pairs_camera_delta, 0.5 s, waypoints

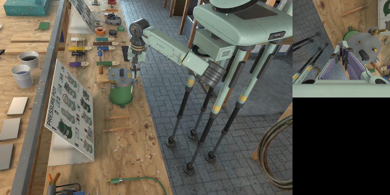R -54 -121 1111, -10 74 67, -99 -16 3, 3. Base. Camera 879, 10 -73 -67

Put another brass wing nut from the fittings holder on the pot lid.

position x=-2 y=+12 z=+11 rotation rx=+0.3 ry=+0.4 rz=+0.0 grip=-3 | base forward=+0 left=+0 turn_left=+0.0
